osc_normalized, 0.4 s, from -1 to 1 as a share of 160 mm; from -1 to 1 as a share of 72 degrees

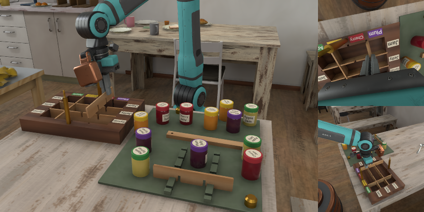R 626 -104 94, -2 12 -99, -18 98 13, 4. Camera 1388 471 467, -82 -40 -42, -44 90 -1

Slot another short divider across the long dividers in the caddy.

[-0.002, 0.000, -0.015, 0.000, 0.000, 0.000, 1.00]
